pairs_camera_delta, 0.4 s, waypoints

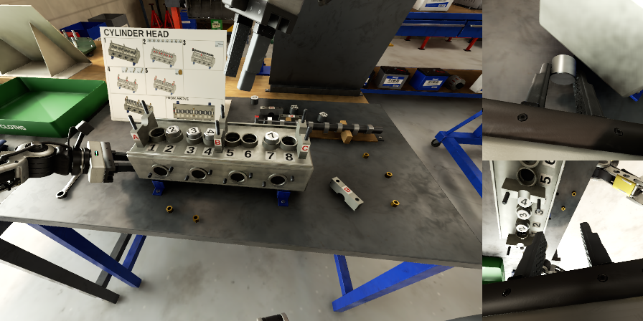R -4 -133 309, -31 76 58, 41 65 -63, 45. L -282 4 567, 74 3 68, 52 62 -59, 30. Base. Head -9 46. Camera 432, 0 -69 -72

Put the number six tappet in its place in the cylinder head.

R: position x=-1 y=+0 z=+0 rotation rx=-0.1 ry=-0.1 rz=-0.1 | L: position x=-18 y=+14 z=-29 rotation rx=+0.0 ry=+6.8 rz=+6.7 grip=-10 | base forward=+0 left=+0 turn_left=+0.0
